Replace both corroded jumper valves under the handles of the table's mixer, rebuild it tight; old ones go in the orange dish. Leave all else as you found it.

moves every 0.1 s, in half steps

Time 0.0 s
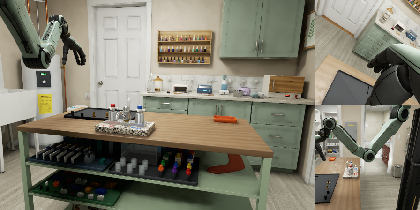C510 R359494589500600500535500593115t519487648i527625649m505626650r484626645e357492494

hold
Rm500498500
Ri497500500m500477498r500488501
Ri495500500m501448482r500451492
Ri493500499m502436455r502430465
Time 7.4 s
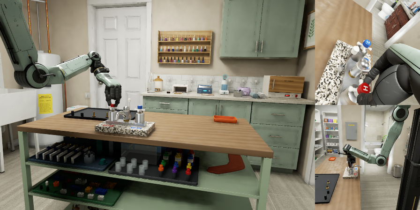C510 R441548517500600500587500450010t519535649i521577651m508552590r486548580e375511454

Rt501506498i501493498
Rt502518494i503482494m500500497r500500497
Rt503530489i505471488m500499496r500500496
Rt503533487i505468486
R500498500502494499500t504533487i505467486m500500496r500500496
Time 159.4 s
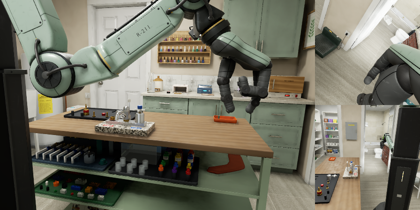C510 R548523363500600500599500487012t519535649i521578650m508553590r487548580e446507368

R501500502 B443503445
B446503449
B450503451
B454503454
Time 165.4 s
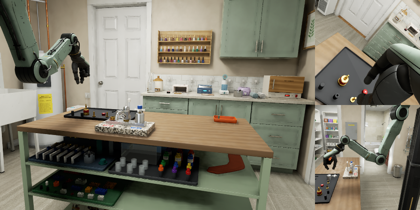C510 R377523566500600500515500599012t519535649i521578650m508553590r487548580e371507461

B498502531
B498502528
B499502525
B499502521
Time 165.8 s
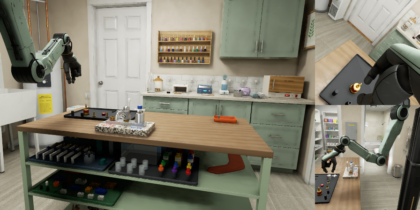C510 R364523568500600500507500600012t519535649i521578650m508553590r487548580e367507462

R503500500 B499502516
B499502512
B499503508
B499503504
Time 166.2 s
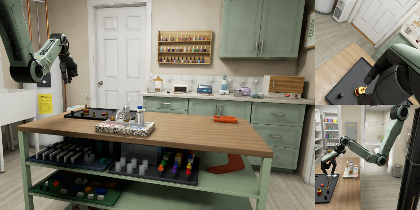C510 R359523568500600500504500600012t519535649i521578650m508553590r487548580e365507462

hold
hold
hold
R517510503500502500500 B500500500
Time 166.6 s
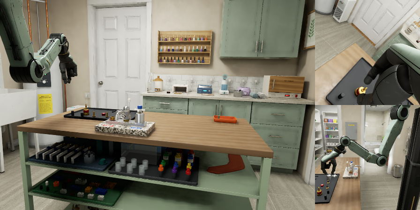C510 R359523568500600500504500600012t519535649i521578650m508553590r487548580e365507462

R536524506500506500500
R556536510500508500500
R568544511500510500500
R578550511500512500500
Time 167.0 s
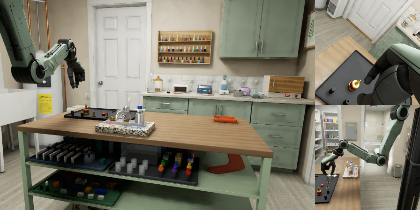C510 R372531570500600500510501599012t519535649i521578650m508553590r487548580e367507461

R582554513502512499500
R584556515502512499500
R584556515502512499500
R584556515502512499500
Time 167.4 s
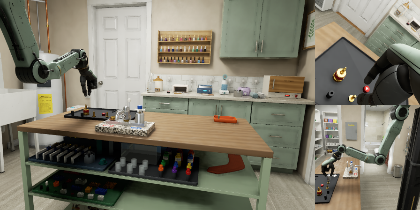C510 R388542573499600500518500598012t519535649i521578650m508553590r487548580e372507461

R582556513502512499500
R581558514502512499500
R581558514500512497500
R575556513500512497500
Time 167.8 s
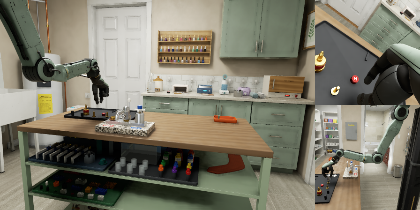C510 R408557576500600500528501596012t519535649i521578650m508553590r487548580e377506464

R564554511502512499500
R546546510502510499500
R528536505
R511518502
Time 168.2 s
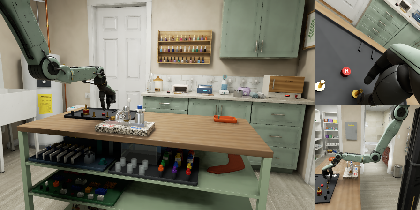C510 R417566577500600500533500594012t519535649i521578650m508553590r487548580e381504467

R503504500
hold
hold
R511492512
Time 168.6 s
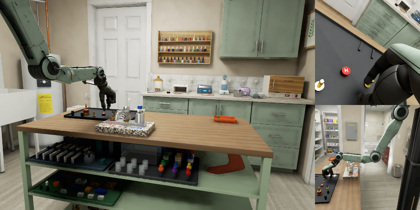C510 R417566578500600500533500594012t519535649i521578650m508553590r487548580e381504467

R526484526
R539482539
R543488541
R533504530
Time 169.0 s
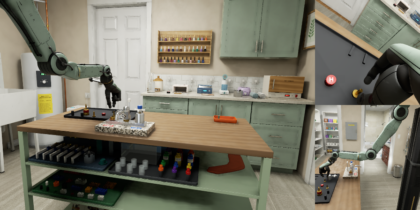C510 R425563586500600500533500594012t519535649i521578650m508553590r487548580e386499476

R519520516
R506518505
hold
hold
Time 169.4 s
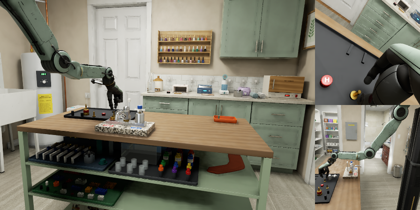C510 R427566587500600500533500594012t519535649i521578650m508553590r487548580e388496479

R500518500
R501534502
R501534502
R501524502
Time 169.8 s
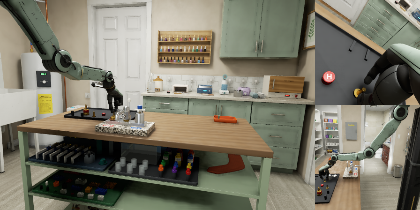C510 R427572587500600500533500594012t519535649i521578650m508553590r487548580e388495480

R500512500
R499504498500502500500
hold
hold
Rt500502500
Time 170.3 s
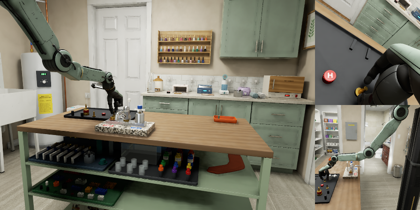C510 R427573587500600500534500594012t519535649i521578650m508553590r487548580e388495480

Rt500505500i500496500
hold
Rt500504500i500496500
Rt500504500i500496500
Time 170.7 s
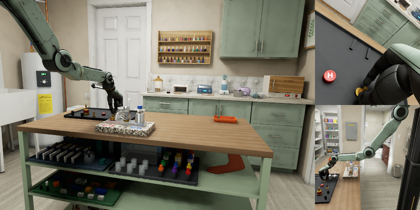C510 R427573587500600500534500594004t520540649i521574650m508553590r487548580e388495480

Rt500504500i500496500
Rt500504500i501496500
Rt500504500i501496500
Rt500504500i501496500
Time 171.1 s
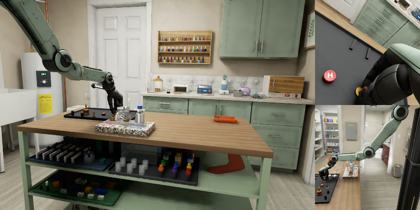C510 R427573587500600500534500594000t520544649i522570650m508553590r487548580e388495480

Rt500501500i500499500
Rt500504498i500496498m500500499r500500499
Rt501508497i501493497m500499496r500500496
R500496500t501510497i501491497
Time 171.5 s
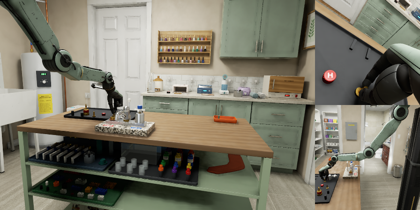C510 R427573587500600500534500594000t520545648i522569650m508552587r487548577e388495480

R500480500m500500496r500500496
R500466500m500500496r500500497
R500474500t501508497m500500496r500500497
R500490500m500500496r500500497
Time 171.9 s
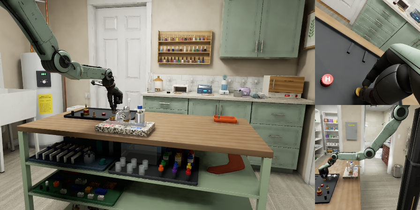C510 R427568587500600500534500594000t520546648i522569650m508552583r487548574e388496479

Rm500500496r500501497
hold
R500496500m500500496r500501497
R501478494
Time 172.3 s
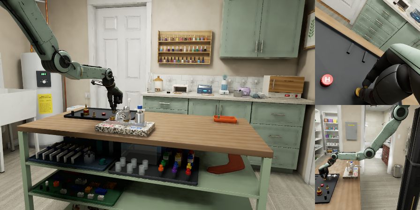C510 R427568587500600500534500594000t520545648i522569650m508552579r487549570e388496479

R504458488
R507444468m500502499r500501498
R510440444
R517446423
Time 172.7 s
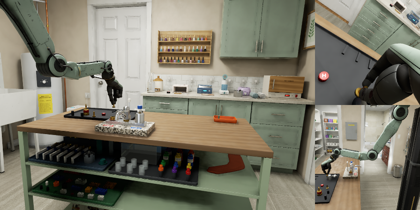C510 R429555578500600501534499594000t520546648i522569650m509554576r487550568e386500472

R519456409r500501500
R521468400
R521476397
R523484396
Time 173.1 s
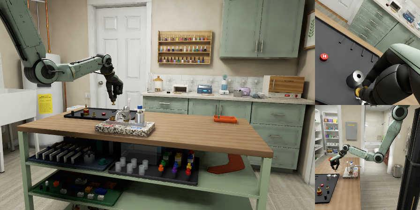C510 R433548557500600501534499594000t520546648i522569650m509554576r487551568e383507456

R521490395
R523496394
R523500394
R523506394
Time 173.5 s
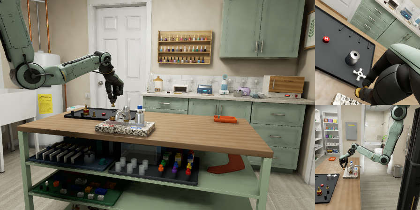C510 R438547534500600501534499594000t519546648i522569650m509554576r487551568e378511442

R521512397
R518522417
R512534440
R509538467
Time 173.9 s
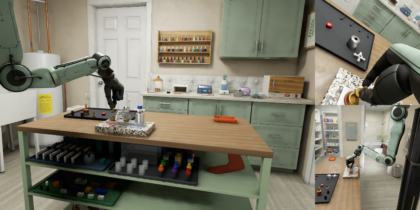C510 R441553517500600501534500594000t519546648i522569650m509554576r487551568e372512433

R505536489
R500522500
hold
R500500500
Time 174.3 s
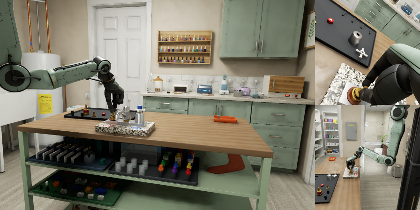C510 R441557517500600500534500594000t519546648i522569650m509554576r487551568e371513432

hold
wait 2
R500502500
R500504500
R500508500
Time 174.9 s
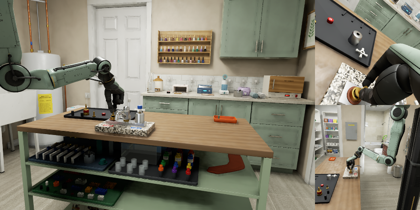C510 R442557517500600500534500594000t519546648i522569650m509554576r487551568e371513432

R500508500
R500508500
R500510500
R500510500
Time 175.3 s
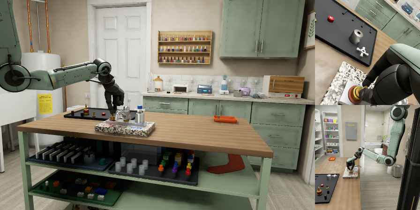C510 R442559517500600500534500594000t519546648i522569650m509554576r487551568e371513432

R500508500
R500508500
R500508500
R500508500
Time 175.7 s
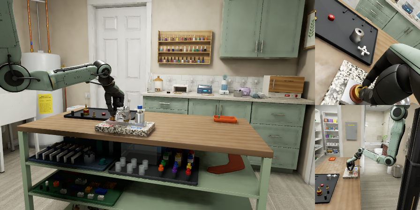C510 R442561517500600500534500594000t519546648i522569650m509554576r487551568e371513432

R500506500
hold
hold
R500502500500498500500t501504499i501495498
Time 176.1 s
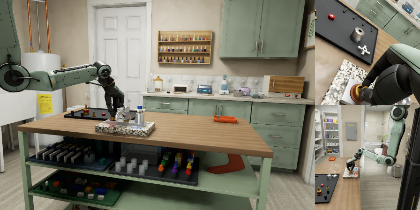C510 R442562517500600500534500594000t519546648i522569650m509554576r487551568e371513432

Rt500501500i500499500
R500500500t500499500i500501500
Ri500501500
R500500500500498500500t500499500i500501500
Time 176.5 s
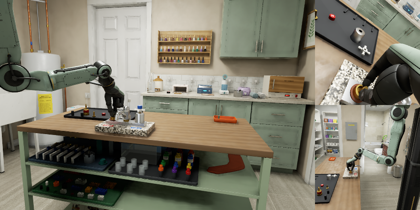C510 R442562517500600500533500594000t519544648i522570650m509554576r487551568e371513432

R500498500i500501500
R500488500t500496500i499505500
R498472501500502500500t501491500i499508500m500498504r500498505
R498450501t500488500i498511500m500499504r500499506
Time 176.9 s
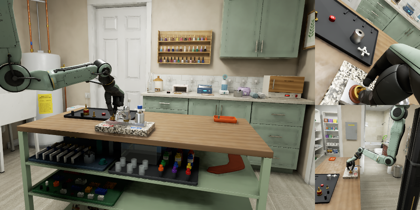C510 R442559517500600500533500595005t519540648i521574650m509554577r487551569e371513432

R493436507t500487500i498512500m499499508r500499506
R469452536500498500500t500488500i499512500m500500504r500499507
R443476569500496500500t500491500
R429490584500494500500m500500503r500499504
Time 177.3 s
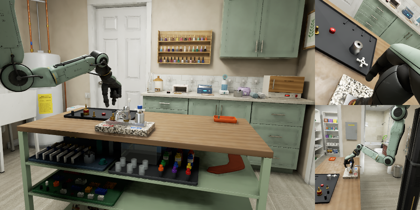C510 R437549522500600500532500595025t519526648i520587650m508553583r487549577e372512434

R428496585500494500500m499500506
R428500585501494502500r500500501
R429500584
R430502581501496502500m500500501
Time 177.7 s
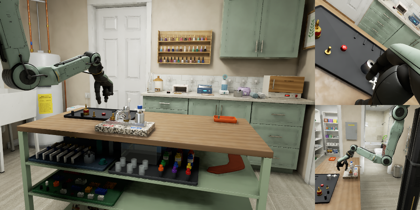C510 R419548543500600500528500596030t519523648i520590650m508553589r487548579e373512441

R429502584501494502500
R428504585503494500500
R429506584502496499500
R428506582500496500500
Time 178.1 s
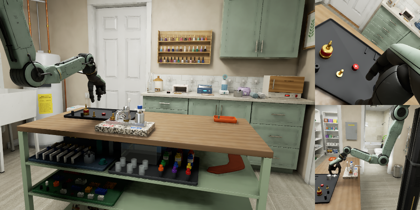C510 R404549562501600499524500597030t519522648i520590650m508552589r487549580e374510452

R428506582501494502500
R431508583503494500500
R431508583503494500500
R433510579
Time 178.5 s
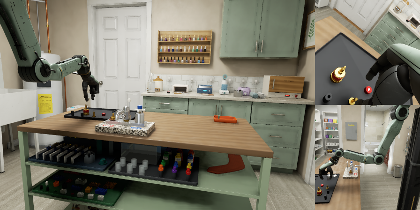C510 R388551580500600500520500598030t519522648i520590650m508552589r487549580e372505466

R440514571501496502500
R456520553
R474520533
R489514515
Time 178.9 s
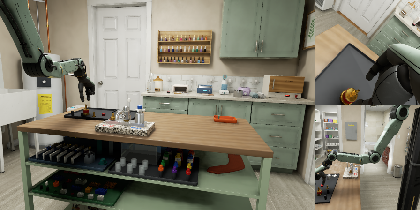C510 R378554591500600499519501598030t519522648i520590650m508552589r487549580e370501476

hold
hold
hold
R502500499500498500500
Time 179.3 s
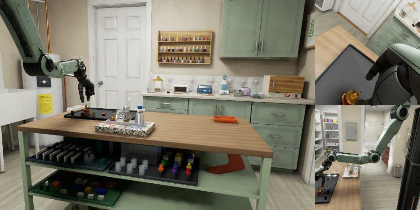C510 R377555593500600500519500598030t519522648i520590650m508552589r487549580e369500476

hold
R503514500
R506536501
R504556499
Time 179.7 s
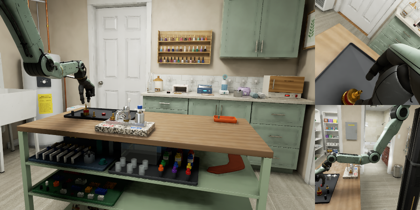C510 R377558593500600500518500598030t519522648i520590650m508552589r487549580e370500477

R503570500
R502566499
R500546500
R500524500
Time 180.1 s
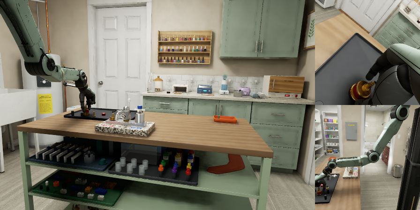C510 R378572593500600499518501598030t519522648i520590650m508552589r487549580e370500478

hold
R500500500
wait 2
Rt500503500i500497500
Rt500505500i500495500
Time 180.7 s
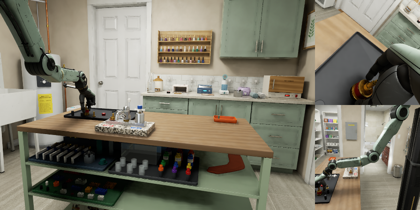C510 R378573593500600500518500598029t519523648i520590650m508552589r487549580e370499478

hold
Rt500504500i500495500
Rt500503500i500495500
Rt500503500i500495500
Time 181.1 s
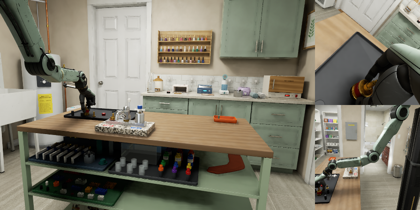C510 R378573593500600500518500598022t519528648i520585650m508552589r487549580e370499478

Rt500503500i500495500
Rt500503500i500495500
Rt500499500i500499500
Rt500507499i501492498m500500499r500500499
Rt501515497i502485496m500500496r500500496
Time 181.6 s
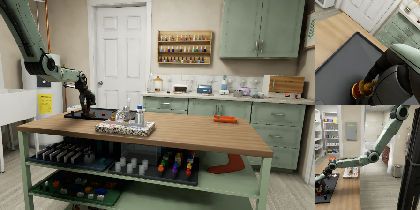C510 R378573593500600500518500598017t519530649i520580650m508553589r487549579e370499478

Rt502520495i503480494
R500494500m500500496r500500496
R500484500t502520495i503480494m500500496r500500497
R505468494502498499500m500500496r500500497
